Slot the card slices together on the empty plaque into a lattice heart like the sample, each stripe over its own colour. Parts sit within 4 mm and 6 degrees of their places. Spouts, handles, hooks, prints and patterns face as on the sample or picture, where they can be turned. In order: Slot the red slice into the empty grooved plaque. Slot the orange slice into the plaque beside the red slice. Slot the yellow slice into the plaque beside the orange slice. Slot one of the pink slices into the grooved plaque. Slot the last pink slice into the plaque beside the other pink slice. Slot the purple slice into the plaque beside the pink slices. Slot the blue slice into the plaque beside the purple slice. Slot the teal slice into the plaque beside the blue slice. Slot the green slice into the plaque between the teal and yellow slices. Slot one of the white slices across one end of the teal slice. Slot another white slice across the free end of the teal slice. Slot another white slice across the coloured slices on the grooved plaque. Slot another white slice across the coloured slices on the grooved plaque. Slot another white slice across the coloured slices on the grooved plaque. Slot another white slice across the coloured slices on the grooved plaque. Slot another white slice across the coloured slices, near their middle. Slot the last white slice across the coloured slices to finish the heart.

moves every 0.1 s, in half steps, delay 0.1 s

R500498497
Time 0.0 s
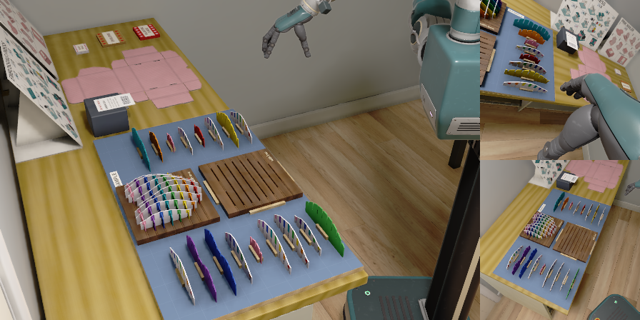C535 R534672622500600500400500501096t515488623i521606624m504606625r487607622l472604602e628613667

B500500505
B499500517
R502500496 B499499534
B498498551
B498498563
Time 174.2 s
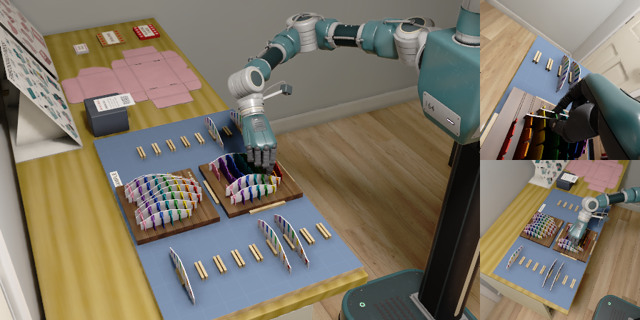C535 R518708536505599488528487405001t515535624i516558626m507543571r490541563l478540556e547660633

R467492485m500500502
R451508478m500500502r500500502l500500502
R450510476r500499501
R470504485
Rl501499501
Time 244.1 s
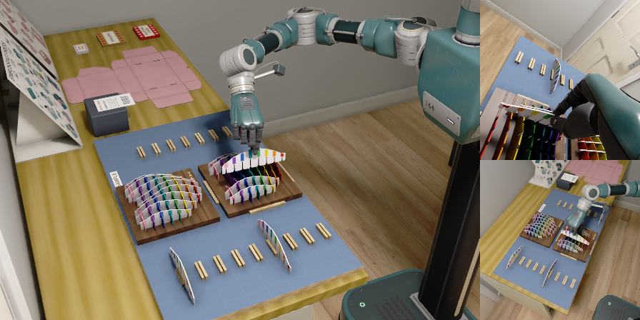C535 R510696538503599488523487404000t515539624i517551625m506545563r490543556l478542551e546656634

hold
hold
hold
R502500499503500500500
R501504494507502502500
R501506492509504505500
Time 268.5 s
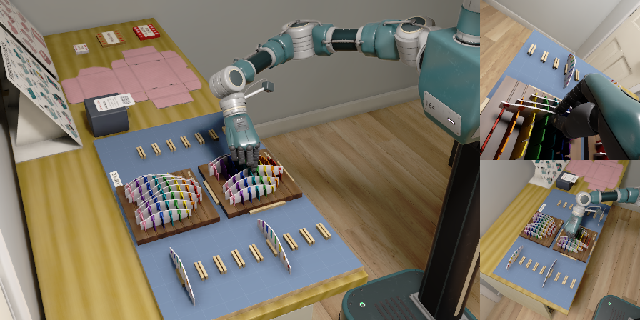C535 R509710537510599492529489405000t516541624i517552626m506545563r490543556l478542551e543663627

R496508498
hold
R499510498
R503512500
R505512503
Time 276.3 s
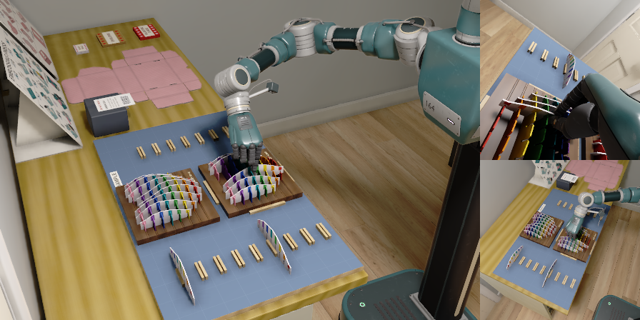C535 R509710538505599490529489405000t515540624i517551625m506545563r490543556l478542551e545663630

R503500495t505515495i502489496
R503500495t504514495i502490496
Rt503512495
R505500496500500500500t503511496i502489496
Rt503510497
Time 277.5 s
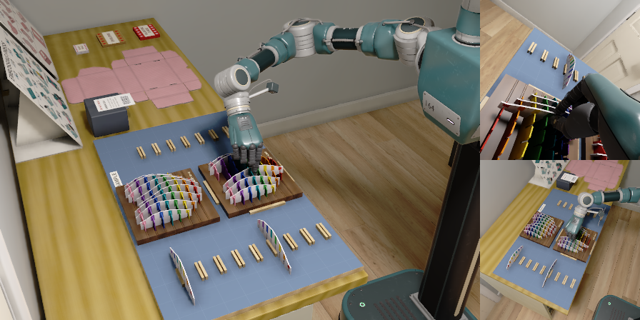C535 R509710537505599490529489405000t515539624i517553626m506545563r490543556l478542551e545663630

Ri500503500
R502498499t501496500i500504500
Ri500504500
hold
R503498500t500500499i499502500m500499505r500500503l500499501
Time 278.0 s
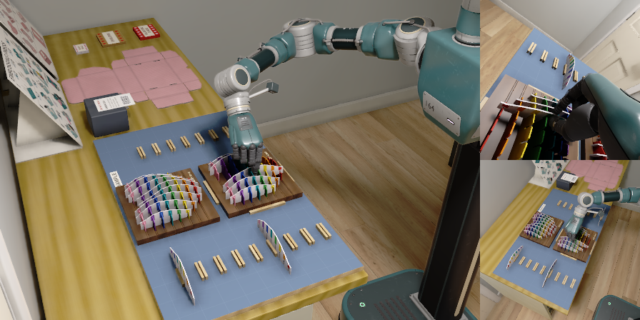C535 R509709537505599490529489405001t515535624i517557626m506545563r490543556l478542551e545663629

Rt500501500m500499504r500499504l501498505
Rm500499508r500498507l500499504
R503496497m500500504r500499504l500499503
R503488497m500501504r500500503l500500502
R503480497m500500502r500500502
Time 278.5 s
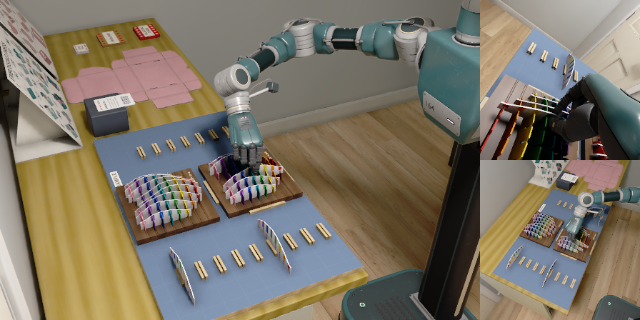C535 R509709537505599490529489405001t516535624i516559626m506544570r490541562l478540555e545663630

R504466502m500500502r500500502l501500502
R507456502m500500502r500500502
R516470507m500500502r500500502l500500502
R524494511498500501500
R526510513r500499501
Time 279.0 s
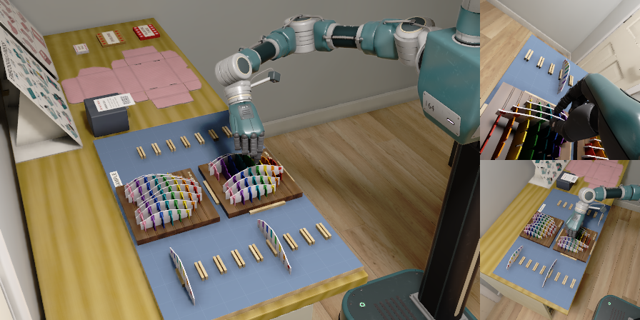C535 R510702538505599490529489405001t516535624i516559626m506544573r490541565l479540558e545660631

R520512509497500500500m500500501l501500501
R514510504
R507504499e504496505
Re498490501
hold
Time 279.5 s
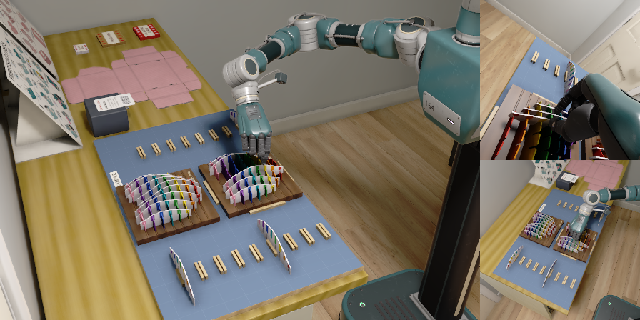C535 R515704540505599488529487405001t516535624i516559626m506544574r490540566l479540559e548660635

hold
R503508500
R503520500
R503524500
R503522500t499503500i500496500
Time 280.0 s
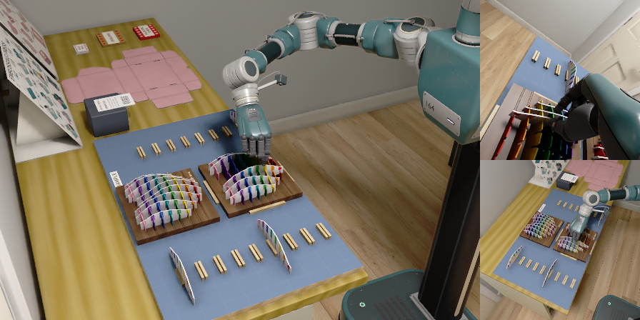C535 R514706540505599488529487405001t516535624i516559626m506544574r490540566l479540559e548660635

R503518500t499505500i500494500
R502512499i501494500
R502506499t500505500i501494499
Rt501502499
Rt501506498i501492497m500500498r500500498l500500499
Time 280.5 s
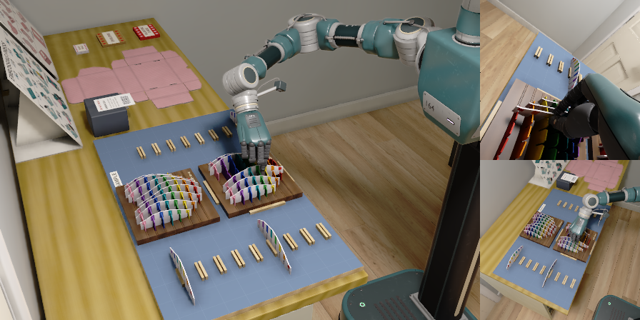C535 R514710540505599488529487405000t515540625i516554626m506544574r490540566l479540559e548661634

Rt501511496i502487495m500500497r500500497l500500497
Rt501512495i502487494m500500497
Rt502513495i503487495m500500497r500500497
R503498500501500502500i502487495m500500497r500500497l501500498
R504498499500500503500t502512496m500500497l501501498
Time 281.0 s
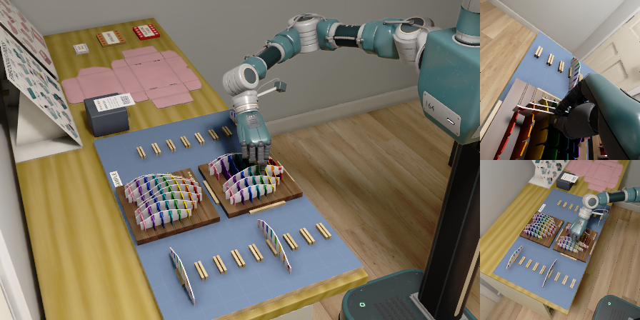C535 R514710540505599488529487405000t515541624i517553625m506544571r490540563l479540557e548661635

R504500499498500504500m500500497r500500497l500501498
R504502499498500504500m500500497l500500498
R506502501498500504500m500500497r500500497l500500498
hold
R503504500m500500497r500501498l500501498
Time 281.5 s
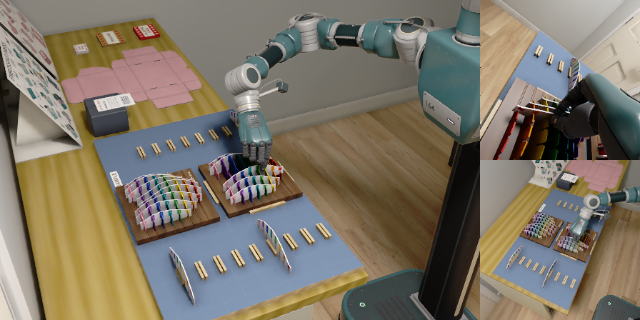C535 R515710540502599487529487405000t515541624i516552626m506544566r491540559l479540553e549661636

hold
R503506500
Rm500501499r499501499l500501499
R502500499500500500500
hold
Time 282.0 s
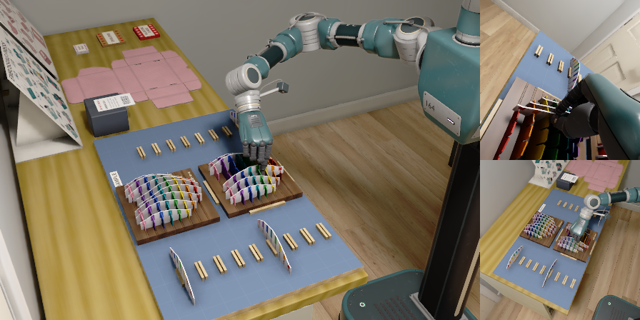C535 R515710540501599487529487405000t515541624i516553626m506545563r490541557l478542551e550661636

Rr500502499
R504500499
hold
hold
hold
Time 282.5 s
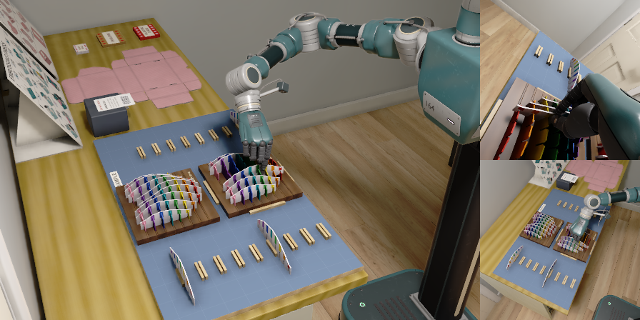C535 R515710540502599487530487405000t515541624i516553626m506545563r490543556l478542551e550661636

R502498499502500499500t503516494i503482493
R499498498503500497500t503517493i503481492
R497498497i503481492
R497498497
hold
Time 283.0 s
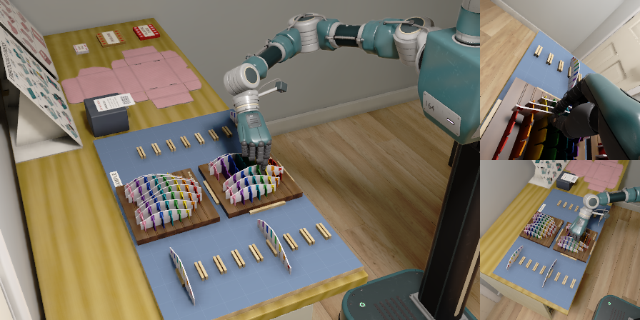C535 R514710540503599488529488405000t516541624i519552626m506545563r490543556l478542551e549661635

R499498498
hold
hold
hold
hold
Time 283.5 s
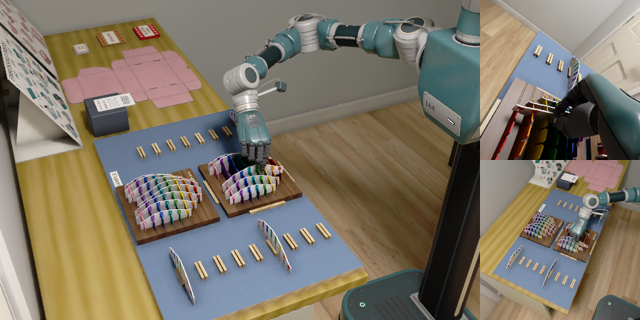C535 R514710540503599488529488405000t516541624i517552626m506545563r490543556l478542551e549661635

R500500497
R499500496
R497500497
R497502497
hold
R500504497
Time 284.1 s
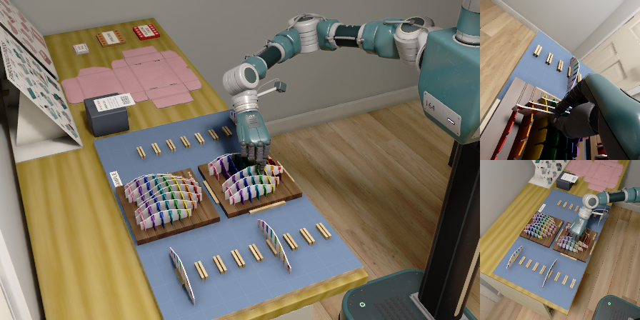C535 R514710540503599488529488405000t516541624i517552626m506545563r490543556l478542551e548661634

R500506497
R502508499
R503508500
R506508501
hold
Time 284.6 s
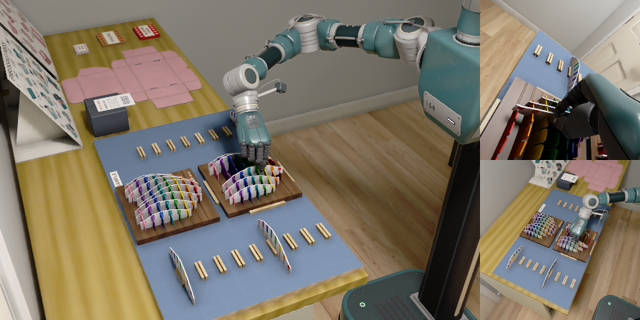C535 R514710540503599488529487405000t516541624i517552626m506545563r490543556l478542551e548662634

hold
R507506502t504520492i504478490
R510504502t504524489i504475487
R513504503t505525488i505474486
R513506503
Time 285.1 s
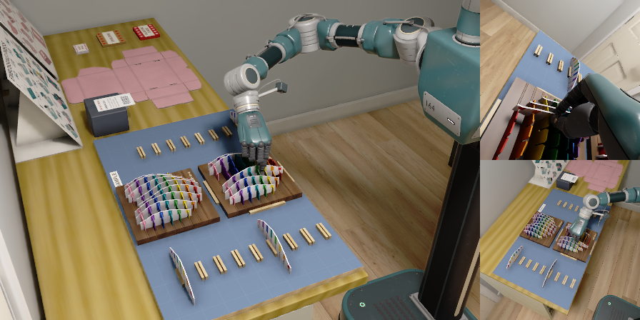C535 R514710540503599488529487405000t515542624i516552626m506545563r490543556l478542551e549661635

R511506504i505474487
R511508504
R510510502
R508512501
R506514501
